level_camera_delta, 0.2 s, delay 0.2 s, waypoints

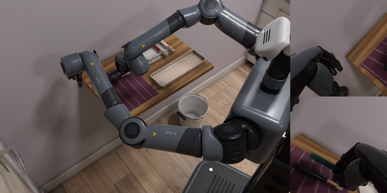R -122 977 944, -13 97 22, -45 -26 85, 0, tips 17 43 122, 24 56 124, 6 53 123, -14 43 56. L -306 948 861, 0 100 -1, 43 -1 -90, 37, tips 17 -20 124, 26 -74 124, 6 -73 124, -13 -40 67. Base. Camera 1887, -1 78 63, 100 1 0

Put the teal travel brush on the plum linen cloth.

R482527486502484500500t500498501i500501500m500501501r500499503 L500500500500499500501t500500500i500501500m500499500r500500499 B500500500
